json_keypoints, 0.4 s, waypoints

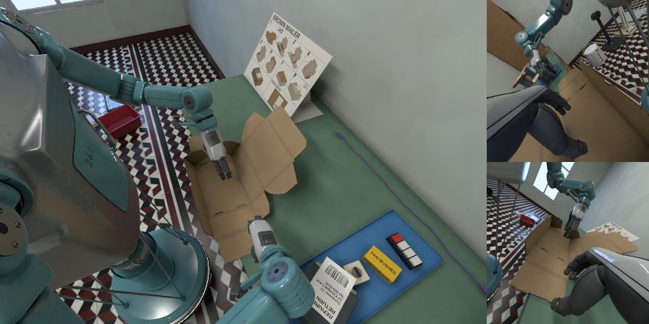R 380 -255 865, -5 17 -98, 35 92 14, 49, tips 15 14 124, 21 79 125, 4 79 125. L 394 11 865, 8 -3 -100, 0 100 -3, 66, tips 15 -6 124, 21 -87 125, 4 -87 125. Base. Camera 279 -422 1467, 26 55 -79, 89 -45 -2
{"right": {"points": [385.3, -276.0, 982.7, 367.6, -287.5, 859.6, 392.2, -223.4, 869.6], "thumb": [15.1, 14.4, 124.4], "index": [21.1, 78.7, 124.9], "middle": [4.2, 78.9, 125.1]}, "left": {"points": [384.4, 15.3, 985.0, 394.1, 54.0, 864.0, 393.9, -31.5, 866.9], "thumb": [14.9, -6.5, 124.4], "index": [21.1, -87.0, 125.1], "middle": [4.0, -87.1, 125.3]}, "base": [0.0, 0.0, 0.000]}

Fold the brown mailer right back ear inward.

{"right": {"points": [458.3, -279.5, 958.2, 427.6, -291.6, 837.7, 456.1, -228.8, 844.1], "thumb": [15.3, 14.2, 124.4], "index": [21.2, 78.8, 124.9], "middle": [4.2, 78.7, 125.0]}, "left": {"points": [393.3, 10.6, 933.9, 407.7, 50.3, 813.6, 398.4, -35.3, 815.1], "thumb": [15.0, -6.6, 124.4], "index": [21.1, -87.2, 125.1], "middle": [3.7, -87.5, 125.3]}, "base": [0.1, 0.1, 0.000]}
